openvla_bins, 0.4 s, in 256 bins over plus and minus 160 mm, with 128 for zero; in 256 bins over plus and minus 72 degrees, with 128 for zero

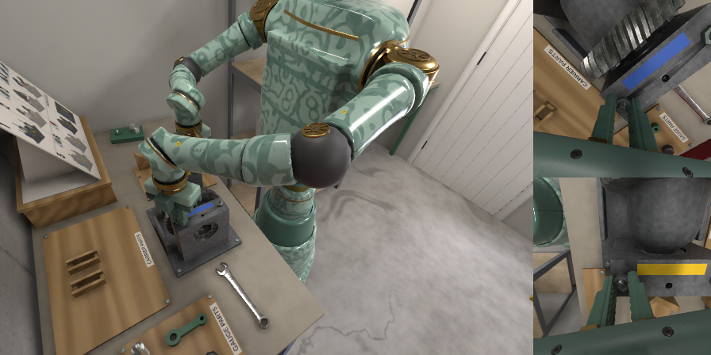R -223 -39 766, -11 73 68, -66 46 -60, 16. L -216 101 617, -11 72 68, 94 30 -16, 16. Base. Camera 1501, 11 -72 -68

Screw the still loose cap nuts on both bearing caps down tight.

128 128 128 122 168 165 0 128 129 128 122 167 165 0 128 128 128
